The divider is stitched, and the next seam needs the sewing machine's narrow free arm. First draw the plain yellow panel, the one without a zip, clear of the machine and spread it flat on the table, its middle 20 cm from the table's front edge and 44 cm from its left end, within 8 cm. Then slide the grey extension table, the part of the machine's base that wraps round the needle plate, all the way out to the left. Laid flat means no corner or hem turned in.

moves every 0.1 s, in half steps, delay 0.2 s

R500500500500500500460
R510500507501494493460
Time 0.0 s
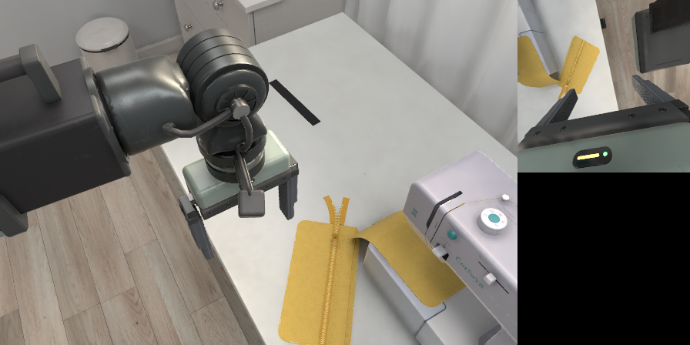C552 R489626325501600500412501453110e465559315

R525498515501484479460
R536494521502478471500
R540490523502478466460
R540486525503478468460
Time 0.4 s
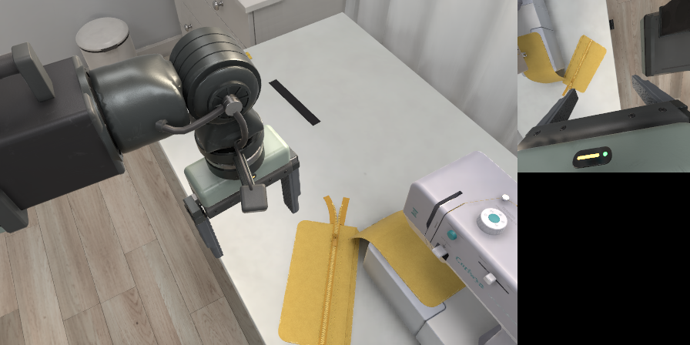C552 R493625327513599501418511445077e462559316

R540482525503476468460
R540476525502476466460
R538472524502476466460
R538468524503476468478
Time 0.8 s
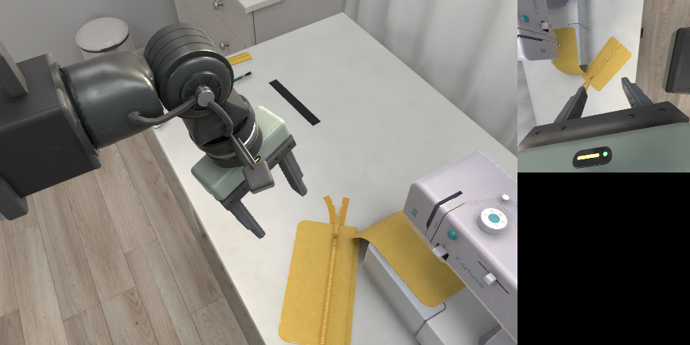C552 R500622332531595506430527433065e457559317

R540466523503476468500
R539462526503478468500
R539458526502478466500
R537454527502476466500
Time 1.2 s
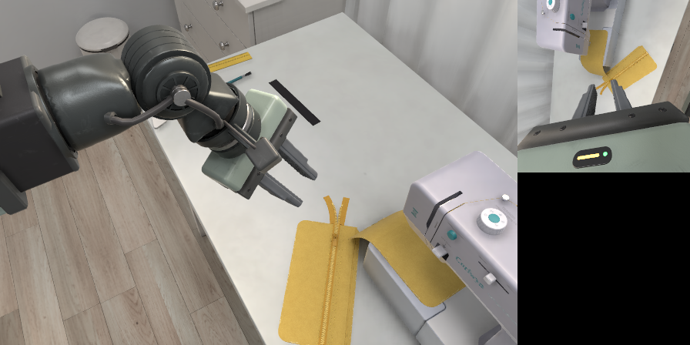C552 R510615338553584515453543423028e452559317

R536452525503476468500
R536448525503476468500
R537446527503476468500
R537444527503476468500
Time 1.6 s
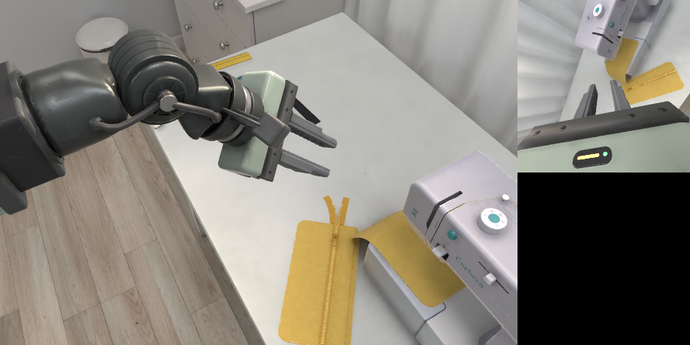C552 R517605343567570526478552417028e450559315

R535442528503476468500
R535440528504476467500
R533440529504476467500
R525452519502482475500
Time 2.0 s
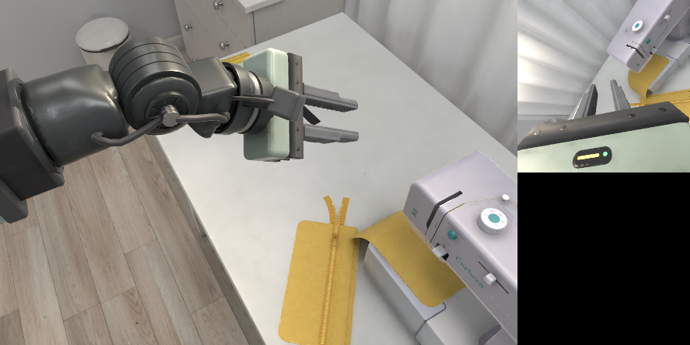C552 R525594349575553539505555416028e451559312

R511476508
R502490504
R501496502502500499500
hold
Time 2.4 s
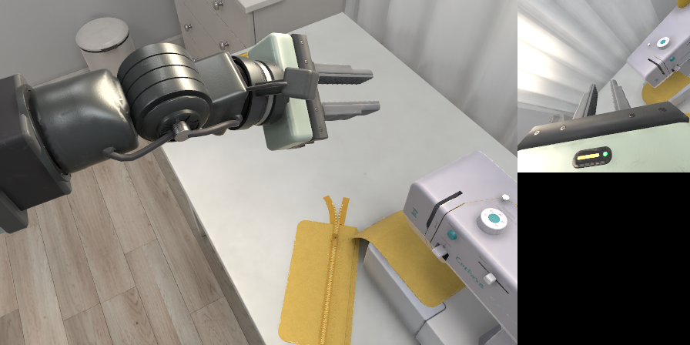C552 R528588351577544545517554417028e453558311

hold
R498502501
R498506501e500508500
R500514500e500516500
R500522500e500524500
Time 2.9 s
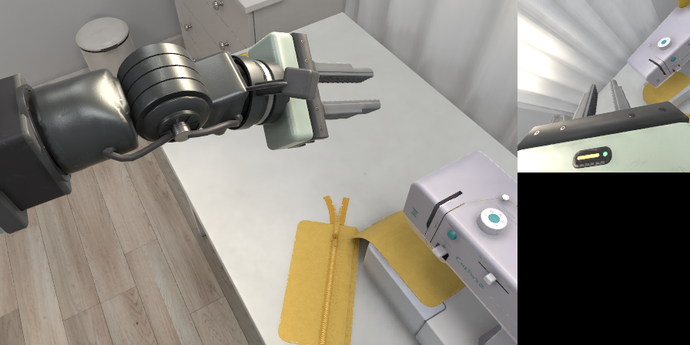C552 R528588351577544545517554418028e453559311

R500530500e500530500
R500538500e500538500
R500544500e500542500
R500550500e501544502
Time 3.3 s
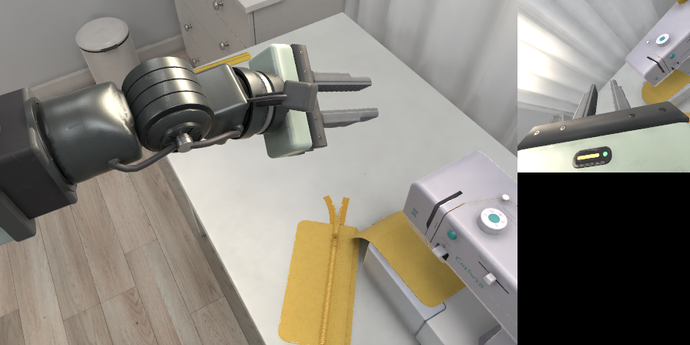C552 R528592351578544546518554418028e453563311

R500556500e503546501
R500558500e504546503
R500556500e503546501
R498550501e500546500
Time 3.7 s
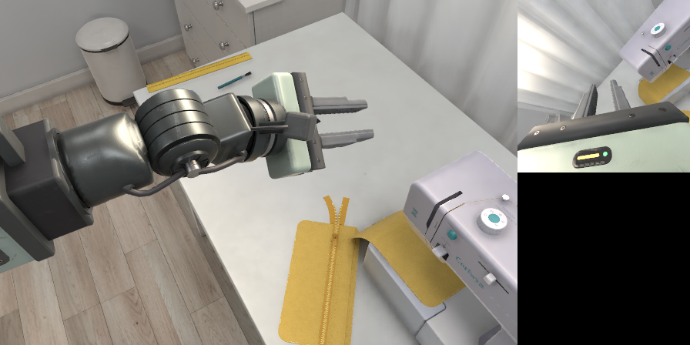C552 R528602351577545545517554418028e453572311

R498550501e500546500
R500550500e500546500
R500554500e503546501
R500552500e503546501
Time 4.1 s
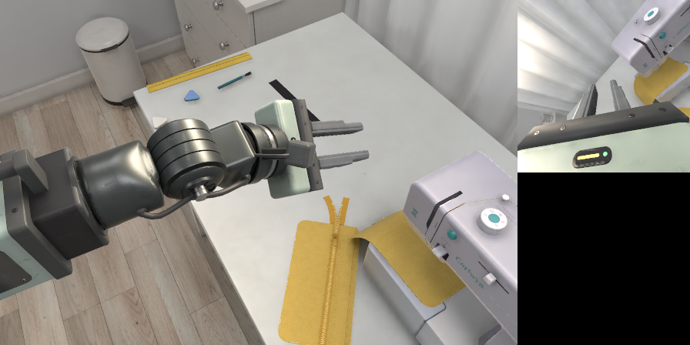C552 R528613351577545545517554417028e453582311

R500552500e501546502
R500552500e501546502
R500550500e500546500
R500550500e500546500
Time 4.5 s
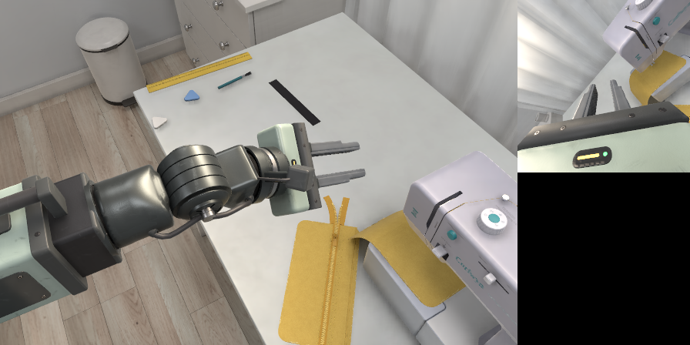C552 R528624351577545545517554417028e453595311

R500550500e500546500
R500552500e501546502
R500552500e501546502
R500552500e501546502
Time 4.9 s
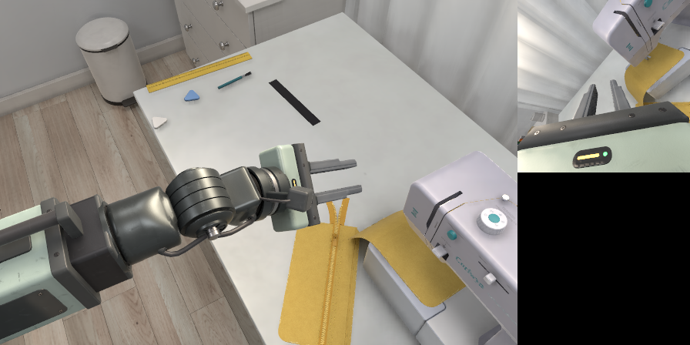C552 R528634351577545545517554417028e453605311

R500552500e501546502
R500552500e500546500
R500552500e500546500
R500550500e500546500
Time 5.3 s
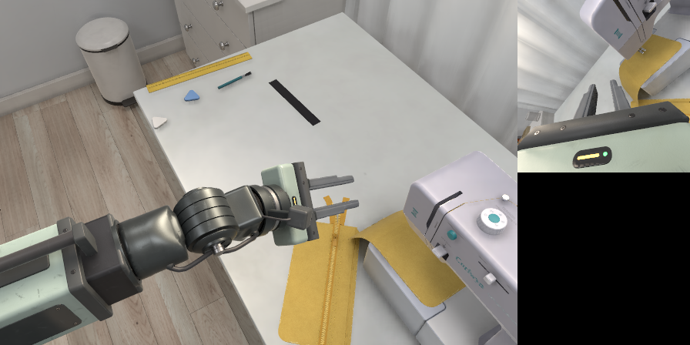C552 R528643351577545545517554417028e453612311

R500552500e500546500
R498550501e500546500
R500550500e500546500
R500550500e500546500
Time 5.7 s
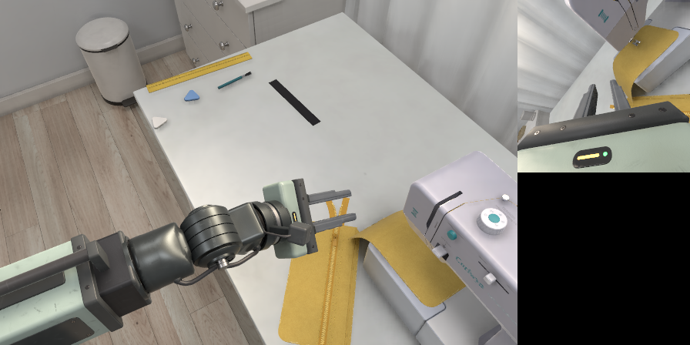C552 R528653351577545545517554417028e453622311

R500552500e501546502
R498550501e500546500
R500550500e500546500
R500550500e502546499
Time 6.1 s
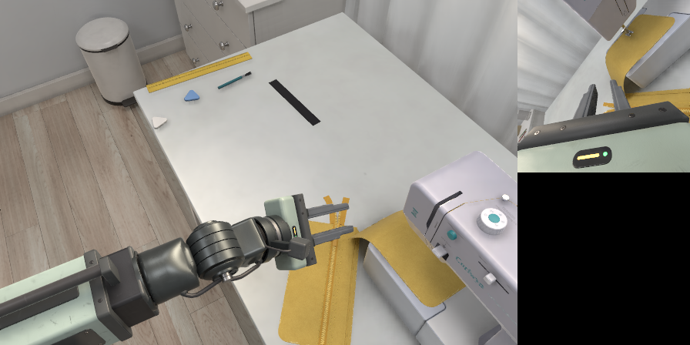C552 R528663351577545545517554417028e453632311

R500548500e500546500
R500542500e497546499
R500534500e497540499
R500526500e500528500
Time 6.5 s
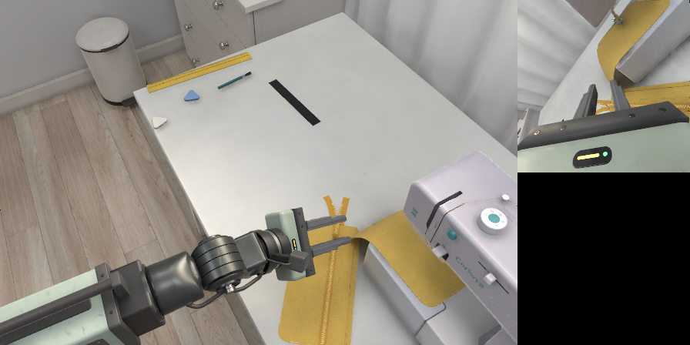C552 R528674351577545545517554418028e453645311

R500516500e500516500
R500508500e500508500
hold
hold
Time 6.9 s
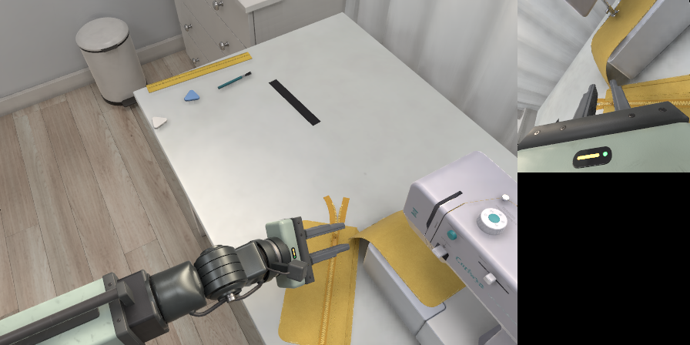C552 R528678351578544546518554418028e453649311

R520508506497500504500
R541518512494500507500
R549526515493500510500
R540528514493500512500
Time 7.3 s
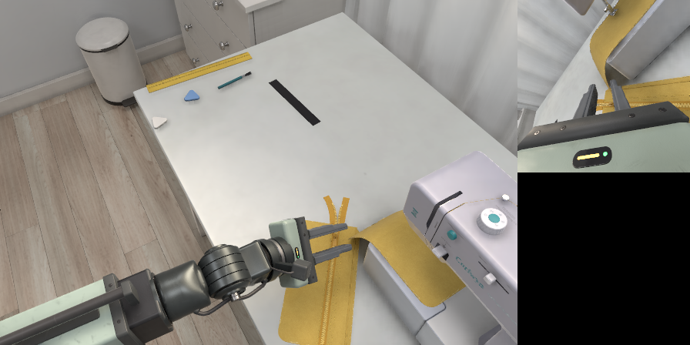C552 R532680352576546545516553417028e458649312

R536530516493500512500
R530528517493500512500
R518518511
hold
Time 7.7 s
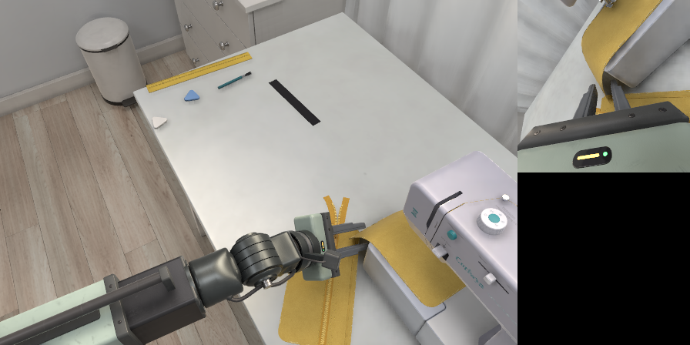C552 R540686356572555542512550414028e468649317

hold
R501500502500500500472
hold
hold
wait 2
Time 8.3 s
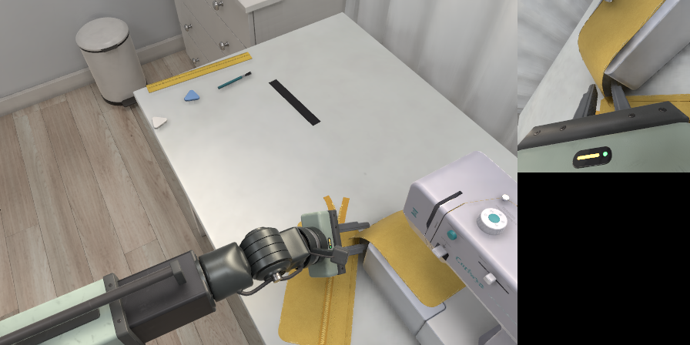C552 R541687356571556542511549414028e470649318

hold
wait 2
R489486523516502501500
R476472544530504503500
R469466556537504505500
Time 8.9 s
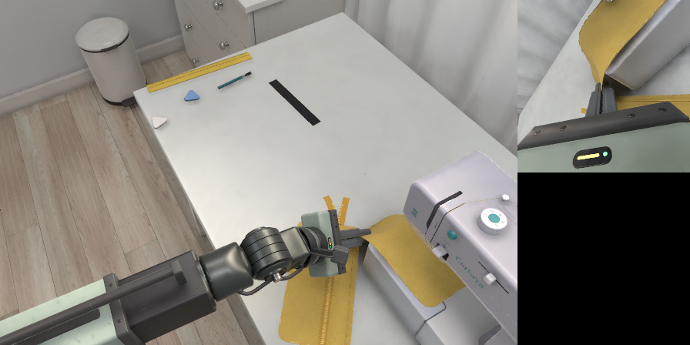C552 R541687357571556542511550414002e469649319

R470468558538502506500
R466474560536498512500
R462478564534496517500
R460480565535496519500
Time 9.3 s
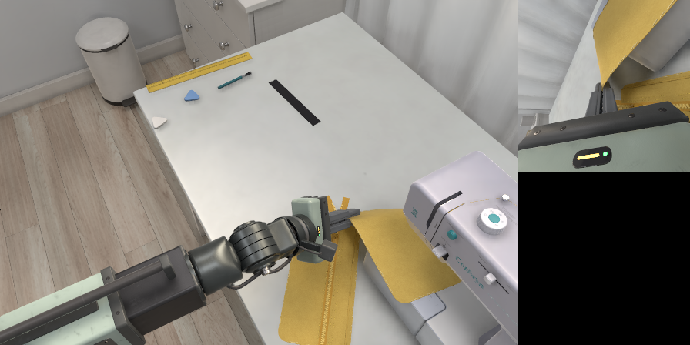C552 R535681367571548552507569428002e465649321

R458480566533494520500
R455480565532494521500
R454482566530494521500
R445490566523494520500
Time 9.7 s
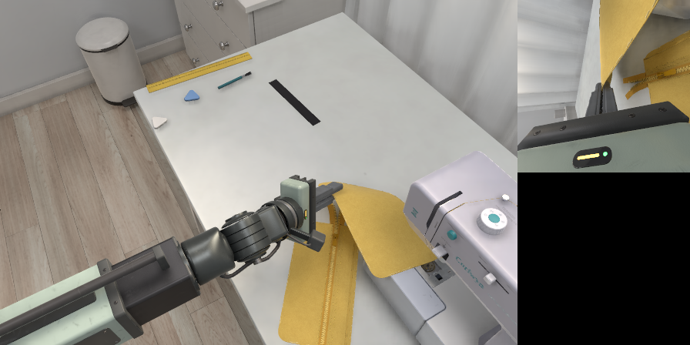C552 R527677380564542565498585447002e462649325

R433500564516494519500
R421512563507496519500
R415522564500494520500
R412528563495494518500
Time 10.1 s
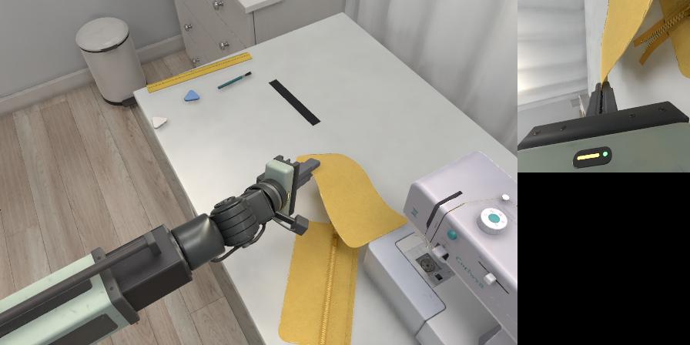C552 R516675394555539574487591461002e457649331

R414530562494494516500
R421530561492494515500
R426532559488494512500
R433532556486496509500
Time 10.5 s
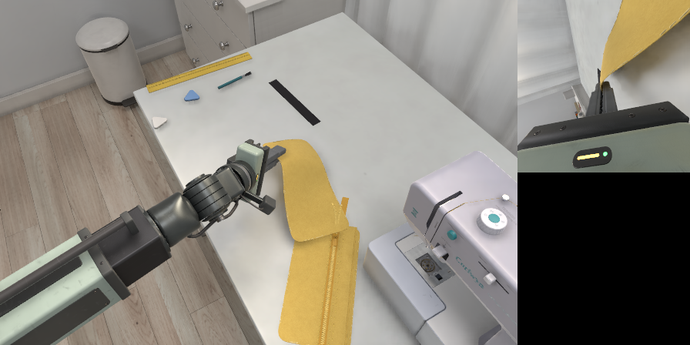C552 R496681409547548575476588459002e444649344

R438532551486496509500
R447530547486496509500
R460526537488498508500
R477516522
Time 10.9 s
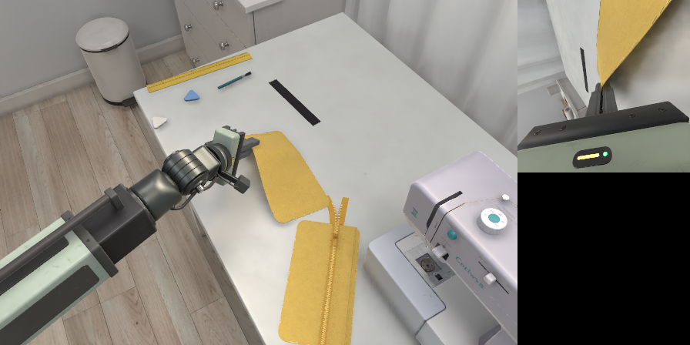C552 R482687420541557571472582450002e437649356

hold
hold
hold
R500500500500500500500
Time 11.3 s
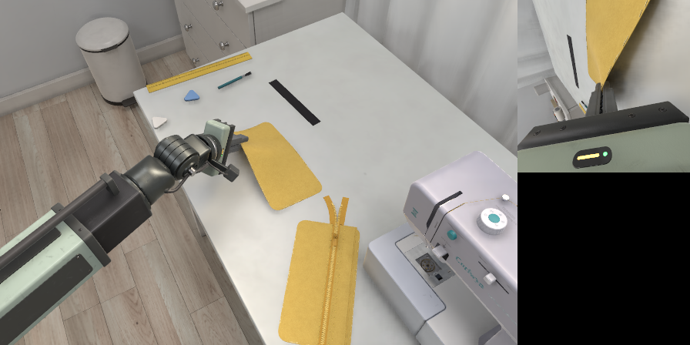C552 R478690424539561569470579447002e435649360

R500500500500500500526
hold
hold
hold
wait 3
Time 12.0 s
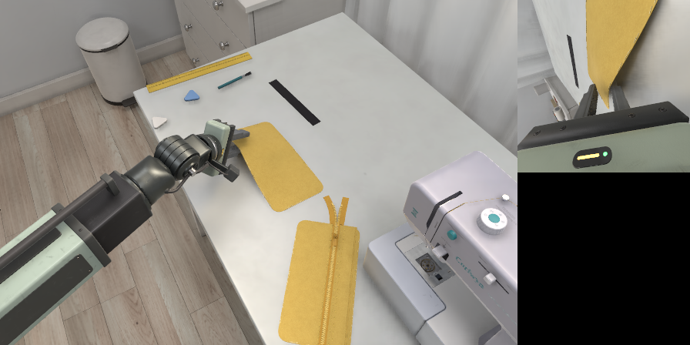C552 R478690424539561569470579447028e435649360

hold
hold
R485496474502500499500
R471490447505500497500
R466484432506500495500
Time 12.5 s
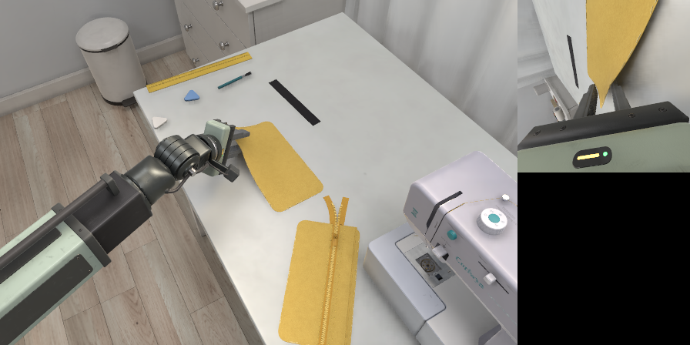C552 R478690424539561569470579447028e434649358

R476482434508502494500
R506474442512504492500
R539466446515508491500
R571460449517512490500
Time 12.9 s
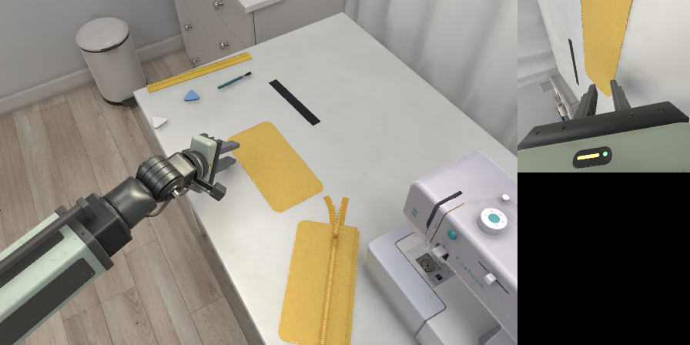C552 R472687411542556572472583451028e427649343

R586458444517514490500
R592462437515516489500
R589466432512518488500
R585470427510520489500
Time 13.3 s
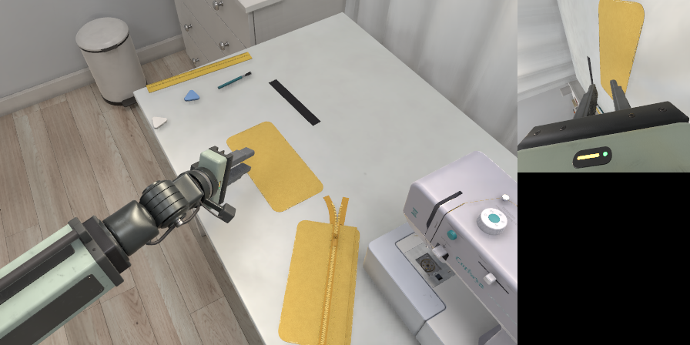C552 R485680401550546574474589462028e432649335

R583472423509520491500
R578472422509520491500
R575472419509520491500
R571472420508520489500
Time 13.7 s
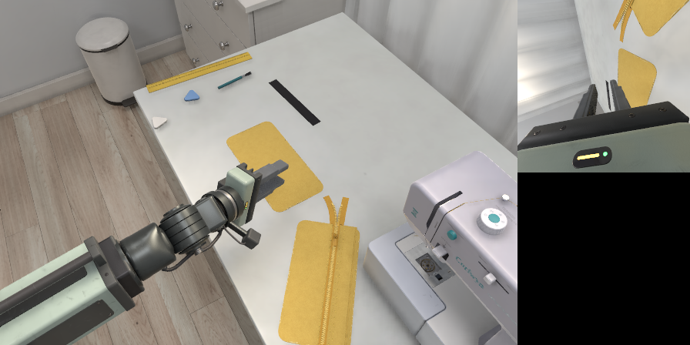C552 R503674386562536570477593472028e440649325

R572472422508520489500
R577472429509520491500
R582474431507520492500
R579482437506518493500
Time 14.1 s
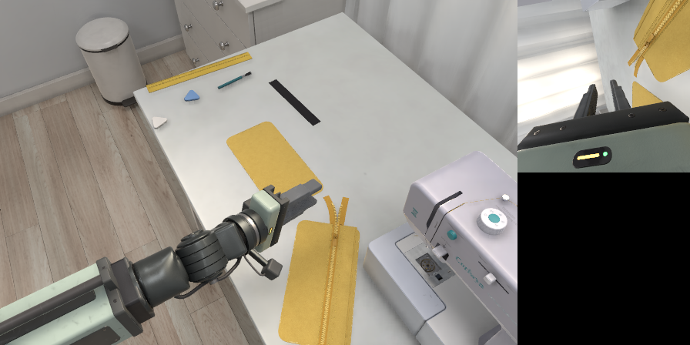C552 R520667367574527561480596482028e449649313

R570492441503516496500
R560502445500514500500
R557508447499512503500
R553510449497512504500
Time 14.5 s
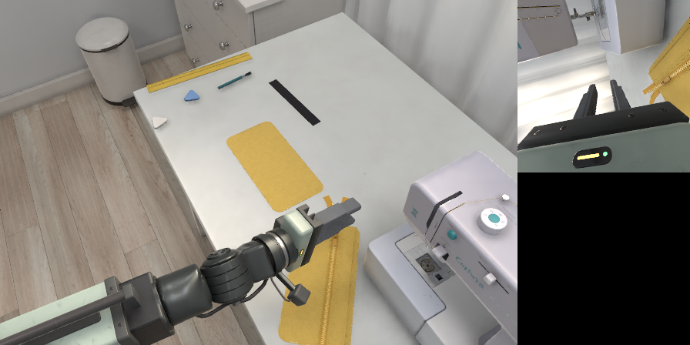C552 R535664354582523553481597488028e458649308

R549512453497510504500
R530508470497508504500
hold
hold
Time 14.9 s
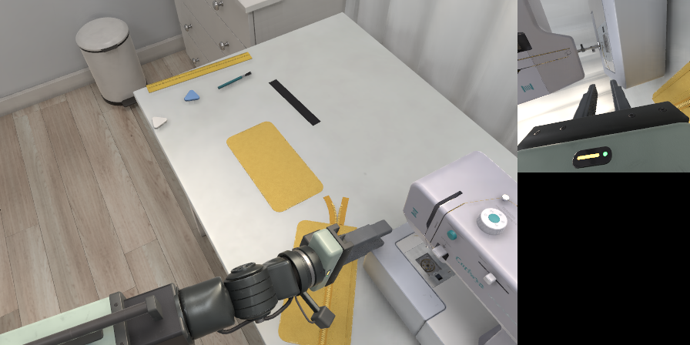C552 R546667344584526547477597487028e466649304

R498500501500500500500
hold
hold
R500500500
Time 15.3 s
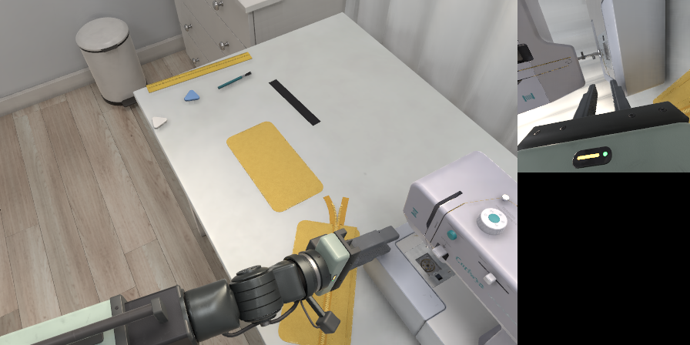C552 R546667343585526546477596487028e465649304

R500504500498500501500
R500508500497500504500
R501512502498500505500
R503512501498500505500
R502512499498500505500
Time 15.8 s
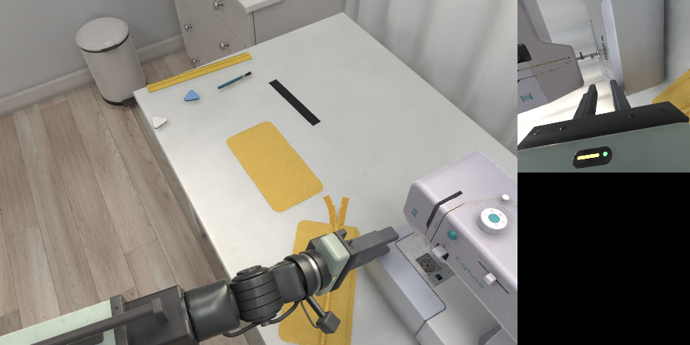C552 R546668343584528546476596486028e466649305

R500512500497500504500
R500514500495500504500
R500498500502500499500
R500498500502500499500
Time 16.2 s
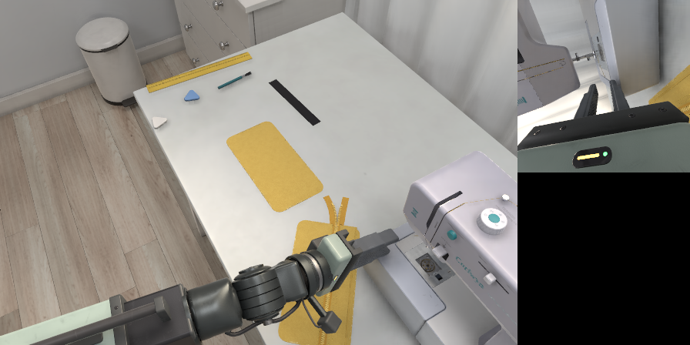C552 R547669343584530545473595486025e467649305

R500500500
hold
hold
hold
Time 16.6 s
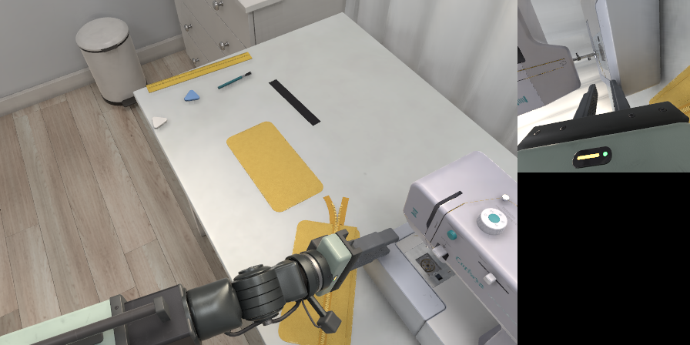C552 R547669343584530546474596486027e466649305

R500506500499500503500
R501508502497500504500
R497508508
R490508520
R476508547
R465506567
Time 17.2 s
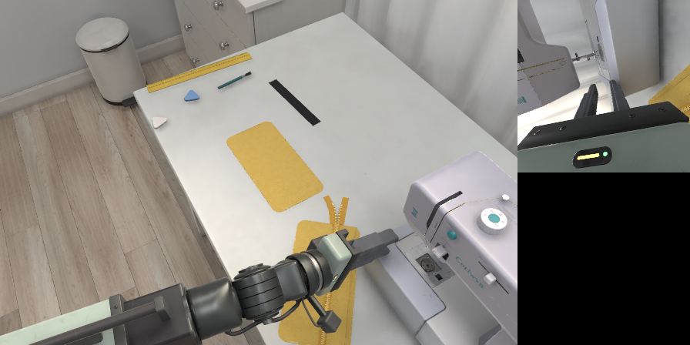C552 R546669343584530545473595486026e466649305

R458508579
R456508580
R456508580
R459508577
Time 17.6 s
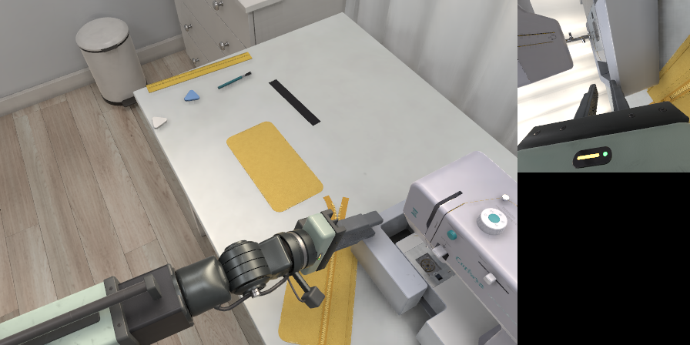C552 R539669357584530545474595485025e459649318

R465508563
R476508547
R484508532
R487508524
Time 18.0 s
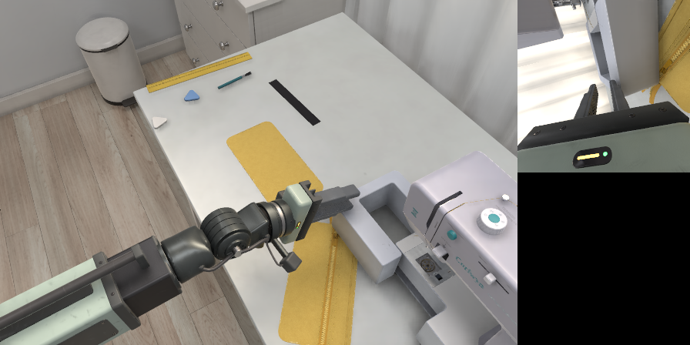C552 R533669369584530545474595485025e454649326

R492508515
hold
hold
hold
